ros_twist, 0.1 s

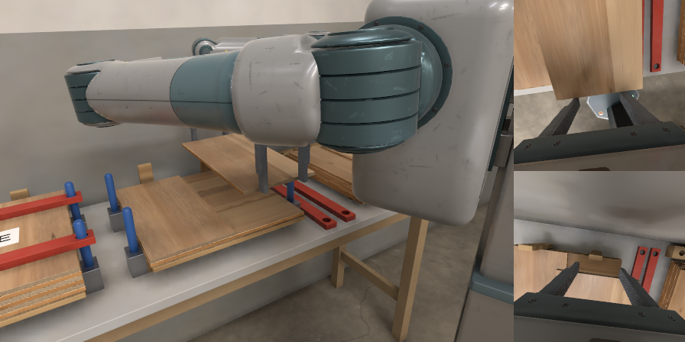R 712 -199 189, 4 -2 -100, -40 -92 0, 96. L 332 -33 186, -4 2 -100, -40 -92 0, 96. Base. Camera -54 589 524, 55 -74 -39, -81 -59 -2

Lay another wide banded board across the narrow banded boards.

right_twist: {linear: {x: 0.001, y: 0.009, z: 0.001}, angular: {x: 0.00, y: 0.00, z: 0.00}}
right_gripper: {position: 0.095}
left_twist: {linear: {x: 0.001, y: 0.009, z: 0.000}, angular: {x: 0.00, y: 0.00, z: 0.00}}
left_gripper: {position: 0.096}
cmd_vel: {linear: {x: 0.000, y: 0.000}, angular: {z: 0.00}}
